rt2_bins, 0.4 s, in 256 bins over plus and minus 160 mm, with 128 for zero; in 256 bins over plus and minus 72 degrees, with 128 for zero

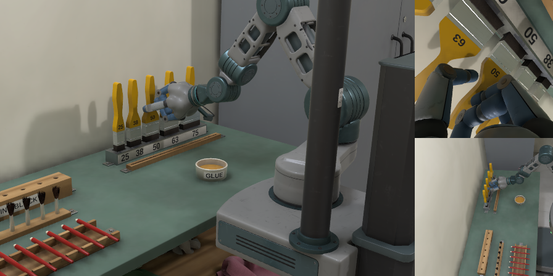R 671 -142 136, 93 9 -36, -8 100 4, 31, tips 0 -27 156, -15 0 128, 0 23 159, 23 0 97. Base. Camera -534 1012 615, 62 -72 -33, -75 -66 2

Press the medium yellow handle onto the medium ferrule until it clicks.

0 119 128 130 128 128 128 208 128 128 129 128 128 128 128 128 128 128 128 128 128 128 128
